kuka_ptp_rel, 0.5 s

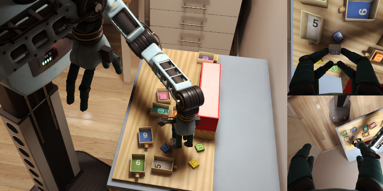R joints 131 38 -92 113 129 -98 -13, 336 -94 1312, 0 0 -100, 0 100 0, 112, tips 19 -66 131, 19 66 131, -19 66 131, -19 -66 131. L joints 24 20 -36 87 -147 96 161, 458 152 875, -4 -4 -100, -61 79 -1, 24, tips 19 19 131, 19 -21 131, -19 -11 129, -19 12 129. Torso joints 831. Base. Camera 718 -492 1873, -36 56 -74, 85 53 -1

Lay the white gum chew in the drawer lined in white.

R: PTP_REL {A1 0.01, A2 -0.06, A3 0.01, A4 -0.02, A5 0.01, A6 0.01, A7 0.04}
L: PTP_REL {A1 0.12, A2 6.30, A3 -11.89, A4 10.45, A5 -1.94, A6 -13.21, A7 -27.04}
L: GRIP(9.2)
